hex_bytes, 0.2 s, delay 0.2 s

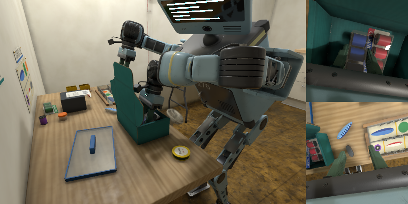R -158 211 870, -27 95 -15, -50 0 87, 54. L -36 347 621, -28 95 -15, -49 -1 87, 38. Base. Camera 390, 0 39 92, 100 1 0

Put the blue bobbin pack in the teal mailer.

8008008048008008008327F3803836800800800B55800800800
